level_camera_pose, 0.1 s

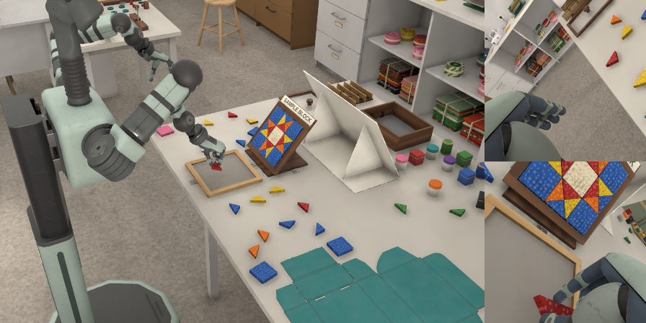R -86 1014 1439, 0 100 0, 100 0 7, 7, tips 13 24 105, 13 50 105, 5 37 56, -8 35 49. L -307 879 1832, -1 100 0, -79 -1 -62, 81, tips 13 10 103, 18 -89 104, 3 -89 105, -11 -90 102. Base. Camera 1929, 0 57 82, 100 0 0
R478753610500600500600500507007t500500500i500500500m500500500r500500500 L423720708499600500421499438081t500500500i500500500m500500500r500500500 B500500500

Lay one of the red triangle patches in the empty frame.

R475757613500600500600500504000t501504499i500497499m500500501r500500501
